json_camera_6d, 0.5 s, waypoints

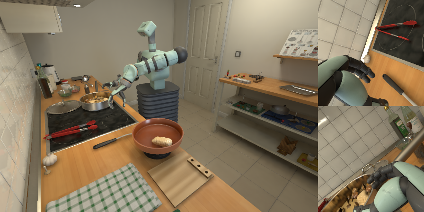R -476 -169 1348, 1 53 -85, -100 1 -1, 46, tips 13 10 104, 18 69 105, 3 69 105. L -222 1 815, 11 98 16, 94 -15 30, 44, tips 13 -11 105, 18 -68 105, 3 -67 105. Base. Camera 1437, -1 -90 -44
{"right": {"position": [-0.476, -0.169, 1.348], "rotation": [-0.002, -0.849, -0.528, -1.000, 0.007, -0.009], "gripper": 0.046, "thumb": [0.013, 0.010, 0.104], "index": [0.018, 0.069, 0.105], "middle": [0.003, 0.069, 0.105]}, "left": {"position": [-0.222, 0.001, 0.815], "rotation": [-0.322, -0.117, 0.939, 0.941, -0.153, 0.303], "gripper": 0.044, "thumb": [0.013, -0.011, 0.105], "index": [0.018, -0.068, 0.105], "middle": [0.003, -0.067, 0.105]}, "base": [0.000, 0.000, 0.000]}

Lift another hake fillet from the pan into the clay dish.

{"right": {"position": [-0.476, -0.169, 1.348], "rotation": [-0.001, -0.849, -0.528, -1.000, 0.007, -0.009], "gripper": 0.046, "thumb": [0.013, 0.010, 0.104], "index": [0.018, 0.068, 0.105], "middle": [0.003, 0.069, 0.105]}, "left": {"position": [-0.304, -0.040, 0.906], "rotation": [0.021, -0.158, 0.987, 1.000, 0.005, -0.021], "gripper": 0.044, "thumb": [0.012, -0.012, 0.105], "index": [0.018, -0.068, 0.105], "middle": [0.003, -0.067, 0.105]}, "base": [0.000, 0.000, 0.000]}
